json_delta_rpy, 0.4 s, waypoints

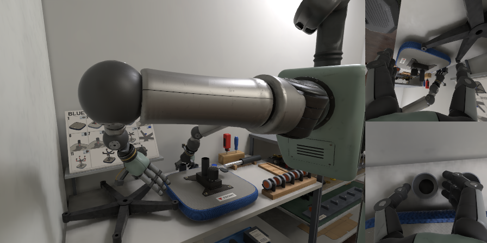R 805 -176 56, 55 -18 -81, -31 -95 1, 67, tips 0 -43 145, 23 42 147, 0 42 147, -23 42 146. L 523 291 223, 7 -54 -84, 99 13 0, 126, tips 0 76 145, 23 -74 147, 0 -74 147, -23 -74 147. Base. Camera -57 690 568, 69 -70 -17, -71 -70 -2

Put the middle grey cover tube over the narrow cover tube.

{"right": {"position": {"x": 0.9, "y": 0.9, "z": 0.7}, "grip": 0.33, "thumb": {"thumb_x": 0.0, "thumb_y": 14.5, "thumb_z": 0.0}, "index": {"index_x": 0.0, "index_y": -14.4, "index_z": 0.0}, "middle": {"middle_x": 0.0, "middle_y": -13.5, "middle_z": 0.0}, "ring": {"ring_x": 0.0, "ring_y": -13.9, "ring_z": 0.0}}, "left": {"position": {"x": 0.2, "y": -0.8, "z": -0.1}, "rotation": {"roll": -0.2, "pitch": 0.3, "yaw": 0.0}}, "base": {"forward": 0.2, "left": 0.2, "turn_left": -0.1}}
